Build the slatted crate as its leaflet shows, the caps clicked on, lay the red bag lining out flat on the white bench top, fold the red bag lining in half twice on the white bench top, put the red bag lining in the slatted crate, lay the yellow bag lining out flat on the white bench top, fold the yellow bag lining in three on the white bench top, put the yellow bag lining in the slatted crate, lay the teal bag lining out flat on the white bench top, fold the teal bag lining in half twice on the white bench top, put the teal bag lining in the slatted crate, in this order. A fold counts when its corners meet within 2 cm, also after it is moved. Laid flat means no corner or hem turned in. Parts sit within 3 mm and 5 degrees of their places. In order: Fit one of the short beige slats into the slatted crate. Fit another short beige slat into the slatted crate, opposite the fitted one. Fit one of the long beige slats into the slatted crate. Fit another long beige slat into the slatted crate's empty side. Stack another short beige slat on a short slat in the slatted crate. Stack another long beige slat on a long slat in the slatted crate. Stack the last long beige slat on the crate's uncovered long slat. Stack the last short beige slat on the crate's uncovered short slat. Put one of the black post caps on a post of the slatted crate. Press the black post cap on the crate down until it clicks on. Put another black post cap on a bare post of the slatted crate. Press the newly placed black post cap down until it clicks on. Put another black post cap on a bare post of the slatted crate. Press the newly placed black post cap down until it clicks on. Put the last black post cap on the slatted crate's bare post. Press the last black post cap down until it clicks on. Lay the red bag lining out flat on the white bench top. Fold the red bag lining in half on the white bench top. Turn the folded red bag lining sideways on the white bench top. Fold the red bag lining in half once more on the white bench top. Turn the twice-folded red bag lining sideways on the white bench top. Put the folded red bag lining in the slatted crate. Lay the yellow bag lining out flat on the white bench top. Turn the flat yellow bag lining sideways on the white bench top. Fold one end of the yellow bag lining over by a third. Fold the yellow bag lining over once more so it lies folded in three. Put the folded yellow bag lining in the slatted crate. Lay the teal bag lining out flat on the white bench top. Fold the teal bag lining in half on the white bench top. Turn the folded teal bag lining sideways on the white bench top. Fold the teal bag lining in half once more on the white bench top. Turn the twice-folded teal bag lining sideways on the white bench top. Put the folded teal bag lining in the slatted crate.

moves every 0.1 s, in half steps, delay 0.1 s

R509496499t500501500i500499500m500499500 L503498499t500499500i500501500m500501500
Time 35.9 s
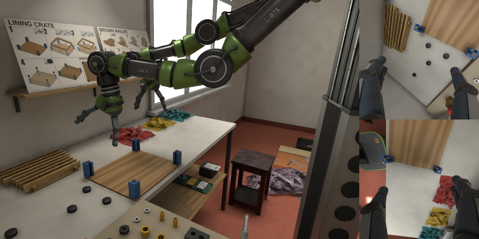C517 R466569521500600500403500525126t500425646i512574647m488574647e530482514 L429568437454588512585548478126t500575645i512426647m488426647e525510413

R499498504502504507500t500509500i500491500m500491500 L503498499503498499500t500491500i500509500m500509500
R482502509502510518500t500512500i500488500m500488500 L503496497503492497500t500488500i500512500m500512500
R475504519503524528500t500511500i500489500m500489500 L504494495508484494500t500489500i500511500m500511500
R474500527502538537500t500510499i500490499m500490499 L505492491511472491500t500489500i500511500m500511500
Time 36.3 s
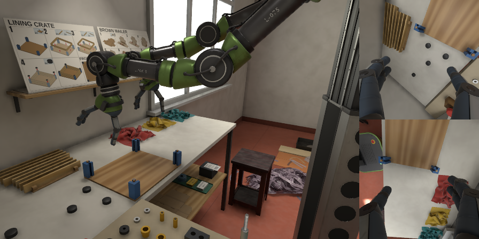C517 R464569522495600501404495528112t500435646i512564647m488564647e531485515 L429568437454588512586547480113t500566646i512436647m488436647e524510412

R489492539500558538500t500511500i500489500m500489500 L505490485518460489500t500489500i500511500m500511500
R507482547494574536500t500511500i500489500m500489500 L505488480522448484500t500489500i500511500m500511500
R532472549488586528500t500512500i500488500m500488500 L504486476527440482500t500489500i500511500m500511500
R555466550483590520500t500511500i500489500m500489500 L504484476528434480500t500489500i500511500m500511500
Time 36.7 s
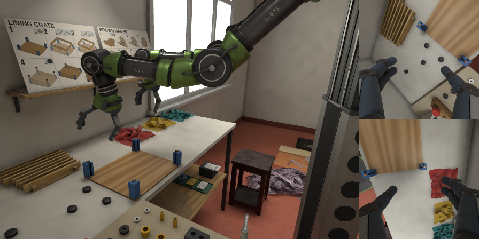C517 R461568528476597506422478558088t500447646i512552647m488552647e544502517 L429567435458590511591542506088t500553646i512448647m488448647e523509410

R574462548477590511500t500511500i500489500m500489500 L505486474525434481500t500489500i500511500m500511500
R587460549475588504500t500511500i500488500m500488500 L503486478523438482500t500489500i500511500m500511500
R598460546473584499500t500512500i500488500m500488500 L505488480520448486500t500489500i500512500m500512500
R607462547474580495500t500504500i500498500m500498500 L505490485517458489500t500488500i500512500m500512500
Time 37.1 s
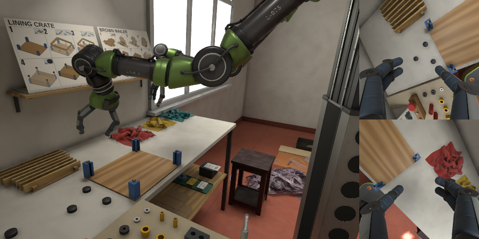C517 R473562536473596507462482591062t500460646i512539647m488539647e561516520 L430565431464593510585529543063t500541646i512460647m488460647e521508406

R615464546475576492500t500510498i500493499m500493499 L504494489511470491500t500488500i500512500m500512500
R619466547478574490500t500504500i500496500m500496500 Lt500487500i500513500m500513500
R624468546480570489500t500509498i500492499m500492499 L503498497503492499500t500487500i500513500m500513500
R626470547483568488500t500519495i500484497m500484497 L503498499t500487500i500513500m500513500
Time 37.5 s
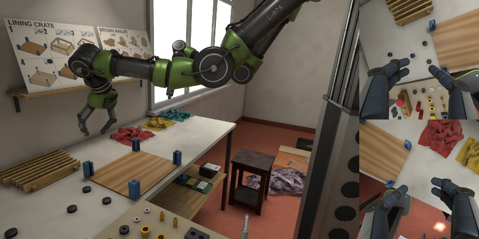C517 R491557544480598504504496600046t500469645i512532646m488532646e576525522 L430564429467594510578522558034t500526646i512475647m488475647e521509404

R626472545486566487500t500506499i500495499m500495499 Lt500495498i500504499m500504499
R626472545488566485500t500495502i500503501m500503501 L503498499500500500500t500485494i500512496m500512496
R627474543490566486500 Lt500495498i500504498m500504498
R627476543492566485500t500492502 L503498499t500486495i500511496m500511496
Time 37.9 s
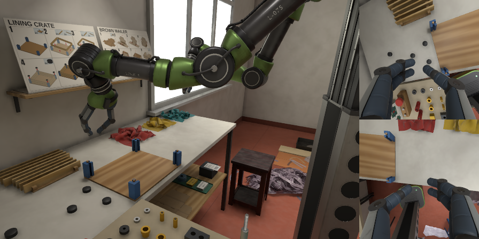C517 R512552551488599502541503591035t500474645i512526646m488526646e590530520 L430564429466594509578522559010t500513643i512486645m488486645e522509404

R628476541492566485500i500502500m500502500 Lt500504503i500499502m500499502
R626478539492568485500 Lt500497499i500503499m500503499
R620478539494570487500 Lt500507504i500495503m500495503
R611476540497572490500 Lt500505502
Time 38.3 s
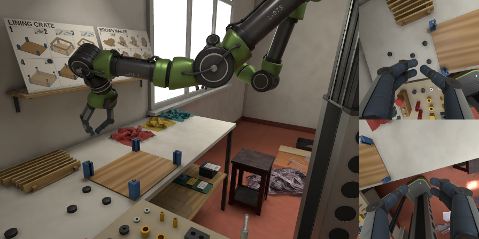C517 R533548558496600501572502569044t500469646i512530647m488530647e600533516 L430564429467594510578522559003t500510643i512489645m488489645e521509404

R602474543498576493500 Li500497502m500497502
R597474545499578496500
R592474546501578498500
R588474547501576498500
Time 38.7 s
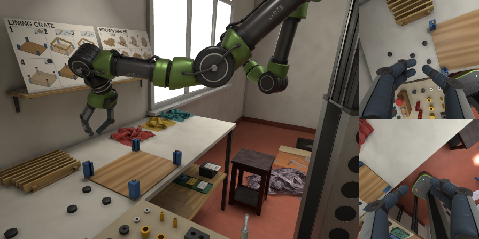C517 R549544565500600499594500533044t500469646i512530646m488530646e608534512 L430564429467594509578522559011t500515645i512486647m488486647e521509404

R579476540500568500500
R568480536500560500500
R554484527501546498500
R540488520503534499500
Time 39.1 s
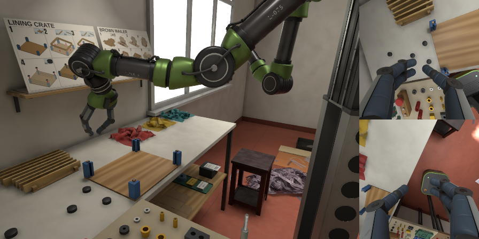C517 R562541572499600499600501495044t500469646i512530646m488530646e611534509 L430564429467594509578522559012t500515645i512486647m488486647e521509404

R524492510503520499500
R513496505
hold
hold
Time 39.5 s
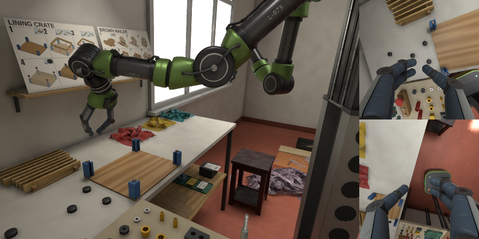C517 R566540574500600500599500483044t500469646i512530646m488530646e612535507 L430564429467594509578522559012t500515645i512486647m488486647e521509404

R502498501500500500500
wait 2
R503500499
hold
R505498497 L505496497
hold
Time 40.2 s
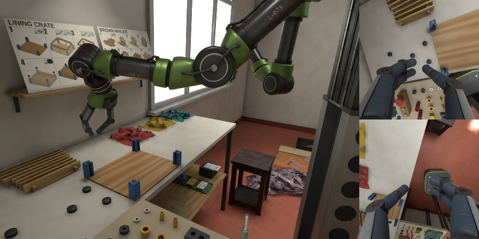C517 R566540574500600500599500483044t500469646i512530646m488530646e612535508 L430564429467594509578522559012t500515645i512486647m488486647e521509404

hold
L503498499
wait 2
B500500499
B503503492
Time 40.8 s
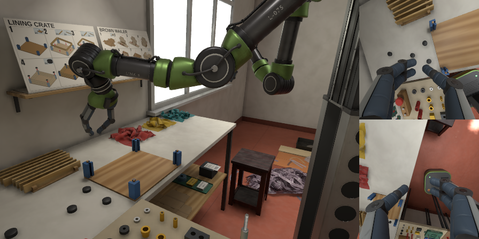C517 R566539574500600500599500483044t500469646i512530646m488530646e612535507 L430564429467594509578522559012t500515645i512486647m488486647e522509404

B508508481
B514514467
B520518455
B524522444
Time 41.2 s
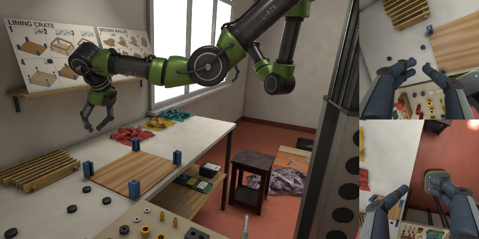C517 R570540575500600500598500478044t500469646i512530646m488530646e612535506 L427563437467594511581522555012t500515645i512486647m488486647e516509407

B528525436
B531527430
B533528425
B533529423
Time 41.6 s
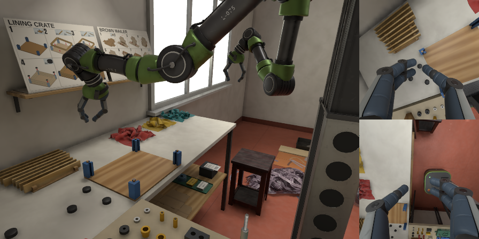C517 R580539575500600500592500460044t500469646i512530646m488530646e609535500 L414564466470594517589522539012t500515645i512486647m488486647e496509420

B533529424
B532527427
B529525433
B525523440
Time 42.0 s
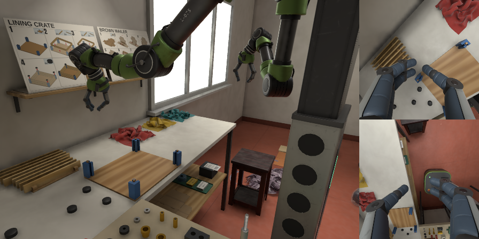C517 R594539573500600500579500439044t500469646i512530646m488530646e603535492 L406564509475594524596522515012t500515645i512486647m488486647e473509446

B521520450
B516515461
B511510474
B505505487
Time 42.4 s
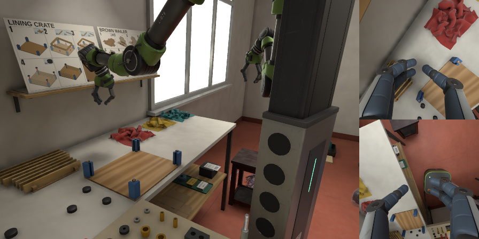C517 R601539570500600500571500429044t500469646i512530646m488530646e600535489 L407564531478594527598522503012t500515645i512486647m488486647e467509457

hold
hold
hold
hold
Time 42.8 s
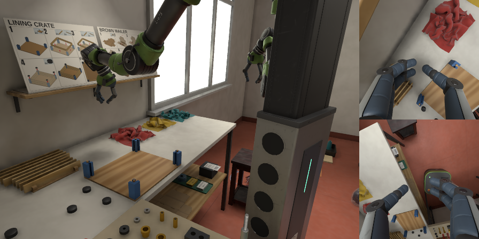C517 R603539569500600500569500428044t500469646i512530646m488530646e600535488 L408564534479594528598522501012t500515645i512486647m488486647e466509459

hold
hold
hold
hold
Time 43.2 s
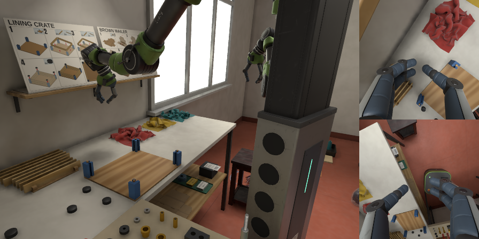C517 R603540570500600500569500428044t500469646i512530646m488530646e600535488 L407564534479594528598522501012t500515645i512486647m488486647e465509459

hold
R503500497
R501508498e499508502 L501506498e497504503
R501520498e501520503 L501518498e497516503
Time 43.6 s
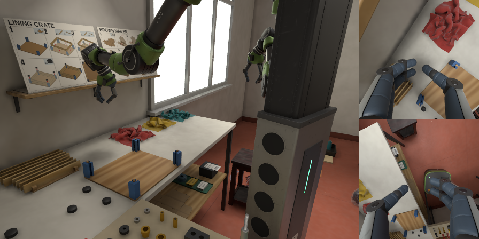C517 R603540569500600500569500428044t500469646i512530646m488530646e600535488 L408564534479594528598522501012t500515645i512486647m488486647e465509459

R501534498e501536503 L501534498e497532503
R501546498e499546502 L501548498e497544501
R501560498e499552497 L501560498e497550501
R501564498e497556495 L501564498e497552501
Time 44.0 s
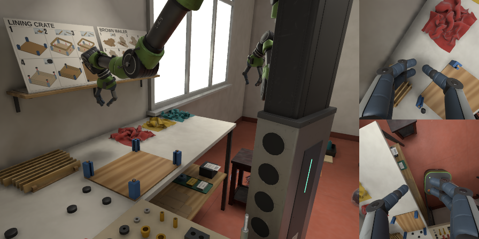C517 R603546569500600500569500428044t500469646i512530646m488530646e600541488 L407570534479594528598522501012t500515645i512486647m488486647e465516459

R501562498e499556497 L501562498e497554501
R501556498e500556500 L501556498e499554502
R501554498e499556502 L501554498e499554502
R501554498e499556502 L503552499e499554502
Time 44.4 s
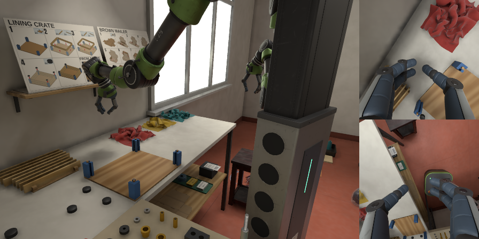C517 R603555570500600500569500428044t500469646i512530646m488530646e600548487 L407579534479594528598522501012t500515645i512486647m488486647e465522459

R501556496e500556500 L503554499e499554502
R501556496e500556500 L503554499e499554502
R501554496e499556502 L501554498e497554501
R503556499e501556503 L501556498e497554501
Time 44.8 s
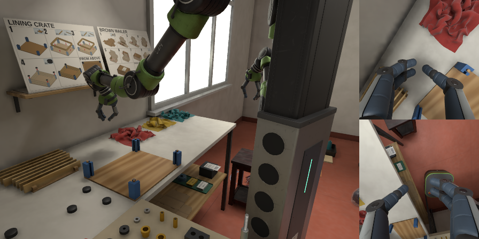C517 R603565569500600500569500428044t500469646i512530646m488530646e600560487 L408590534479594528598522501012t500515645i512486647m488486647e465534459

R503554499e501556504 L501552498e497554501
R501556498e501556503 L501554498e497554501
R501554498e501556503 L501552498e497554501
R501554498e501556503 L501554498e497554501
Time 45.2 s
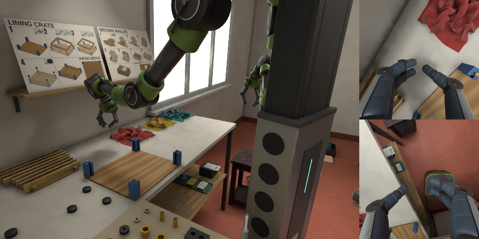C517 R603574569500600500569500428044t500469646i512530646m488530646e600569487 L407599534479594528598522501012t500515645i512486647m488486647e465543460

R501548498e502556507 L501548498e499554502
R501538498e502552511 L501538498e499550502
R501524498e501536509 L501524498e499536502
hold
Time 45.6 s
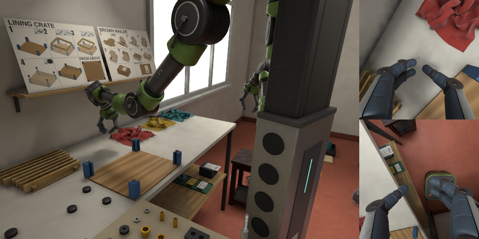C517 R603582569500600500569500428044t500469646i512530646m488530646e600578488 L407606534479594528598522501012t500515645i512486647m488486647e465552460

hold
hold
hold
L496500492501494498500
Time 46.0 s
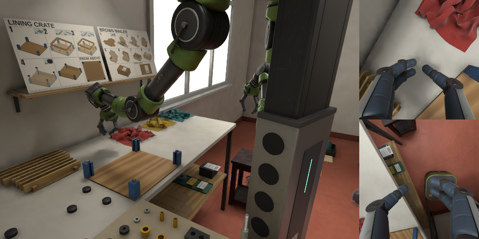C517 R603583569500600500569500428044t500469646i512530646m488530646e600578489 L407607534479594528598522501012t500515645i512486647m488486647e465552460

L491500484502484494500
L478500471502468488500
L465500459504454482500
L454498449504440476500
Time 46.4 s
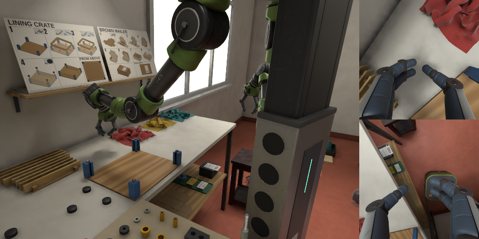C517 R603583570500600500569500428044t500469646i512530646m488530646e600578489 L404608531480595525597517515012t500515645i512486647m488486647e464553457

L448498440505432474500
L445498437505428474500
L446500435504426476500
L445500437502424475500
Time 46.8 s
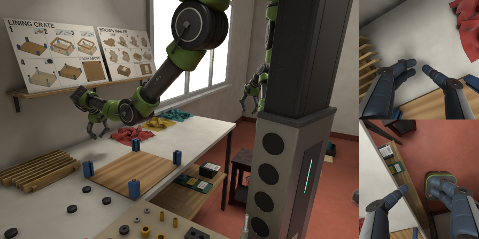C517 R603583569500600500569500428044t500469646i512530646m488530646e600578489 L396608521485597521585502552012t500515645i512486647m488486647e460554451

L445500437501424477500
L445498437499424478500
L446498435498422480500
L446498435498422480500
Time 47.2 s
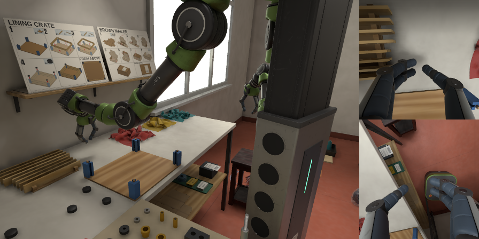C517 R603583569500600500569500428044t500469646i512530646m488530646e600578489 L388608512489598516560494580012t500515645i512486647m488486647e458554447

L446500435498422482500
L443498436497422484500
L443498436494422485500
L445498437494422485500
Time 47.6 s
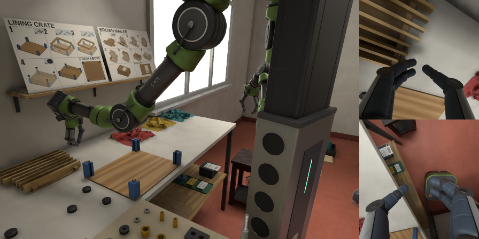C517 R603583569500600500569500428044t500469646i512530646m488530646e600578489 L377608500495599509513491599012t500515645i512486647m488486647e456555441

L445498437494422487500
L445498437492422487500
L445498437491422489500
L445498437491422490500
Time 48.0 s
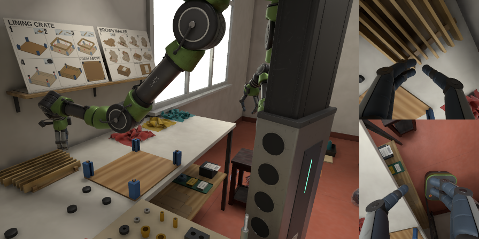C517 R603583569500600500569500428044t500469646i512530646m488530646e600578489 L368608490500600504468496595012t500515645i512486647m488486647e454554439

L445500437488422492500
L445500437488424492500
L447504440487426494500
L456514449489436496500
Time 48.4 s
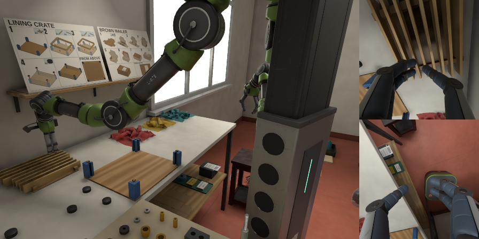C517 R603583569500600500569500428044t500469646i512530646m488530646e600578489 L359608480505600499431505573012t500515645i512486647m488486647e449550438

L464526458490448499500
L477532473494464500500
L489532483496480499500
L496520492
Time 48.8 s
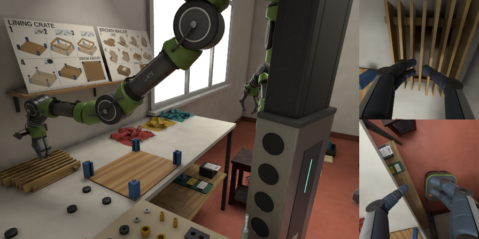C517 R603583569500600500569500428044t500469646i512530646m488530646e600578489 L354613474508600496416509553012t500515645i512486647m488486647e446546439

hold
hold
L503500499499500502500
hold
hold
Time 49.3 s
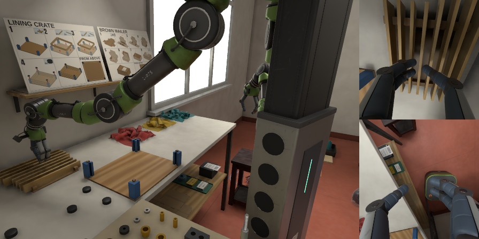C517 R603583569500600500569500428044t500469646i512530646m488530646e600578489 L353615474508600495415509552012t500515645i512486647m488486647e445546439

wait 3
L502496501
hold
hold
L504488501
L502480501
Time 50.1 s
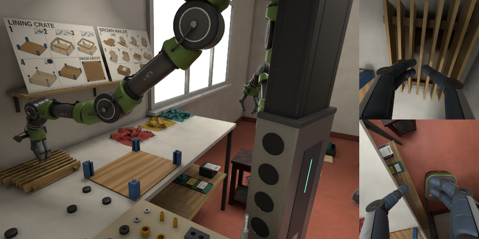C517 R603583569500600500569500428044t500469646i512530646m488530646e600578489 L353615474507600495415509552012t500515645i512486647m488486647e445546439

L502470501
L503464499
L502462501
L502466501
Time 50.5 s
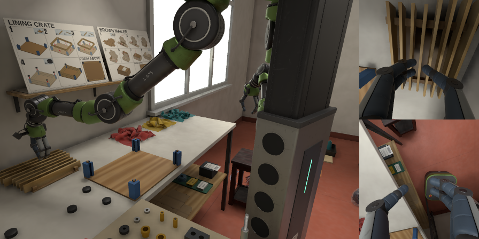C517 R603583569500600500569500428044t500469646i512530646m488530646e600578489 L353611474507600495415508553012t500515645i512486647m488486647e446546439

L502476501
hold
hold
hold
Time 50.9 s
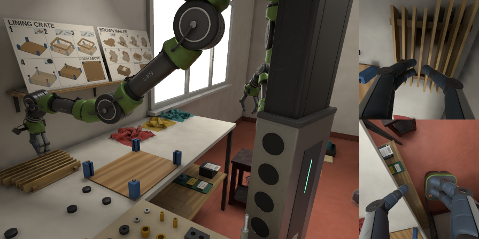C517 R603583569500600500569500428044t500469646i512530646m488530646e600578489 L353607474507600495415509552012t500515645i512486647m488486647e446546439

hold
R503504499 L503502499
R503518499e499518502 L503516499e497514501
R503534499e499534502 L503532499e497530501
R503544499e501546504 L503542499e497544501
R502538501e501542504 L503536499e497540501
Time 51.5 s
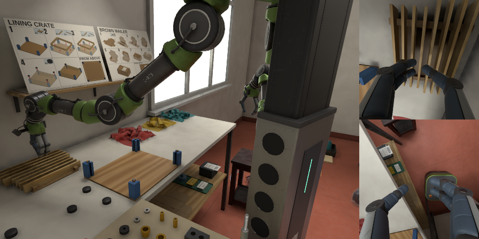C517 R603587569500600500569500428044t500469646i512530646m488530646e600582488 L354610474507600495415509552012t500515645i512486647m488486647e446550439

R502524501e501528504 L501522498e497524501
hold
L503500499
hold
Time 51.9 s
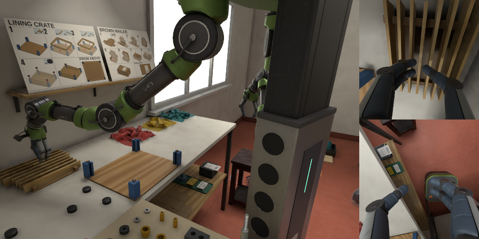C517 R603591570500600500569500428044t500469646i512530646m488530646e600586489 L353614474507600495415509552012t500515645i512486647m488486647e446554439

hold
hold
L503508499
L501518498
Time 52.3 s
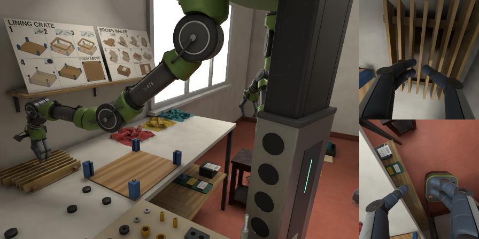C517 R603591569500600500569500428044t500469646i512530646m488530646e600586489 L353614474507600495415509552012t500515645i512486647m488486647e446554439

L501530498
L501538498
L503540499
L503536499
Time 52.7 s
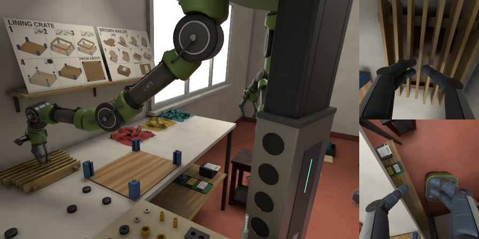C517 R603591569500600500569500428044t500469646i512530646m488530646e600586489 L353619474507600495415509552012t500515645i512486647m488486647e446553439

L501524498
L501514498
hold
hold
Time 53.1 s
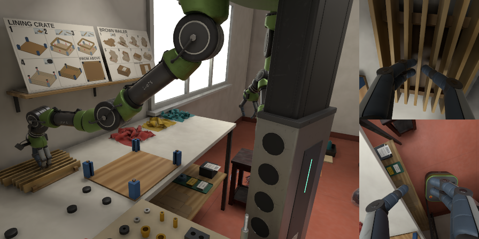C517 R603591569500600500569500428044t500469646i512530646m488530646e600586489 L353623474507600495415508552010t500513645i512486647m488486647e445553439

L503502499t500502501
Lt500498501i500504500m500504500
Lt500497501i500505500m500505500
Lt500497501i500505500m500505500
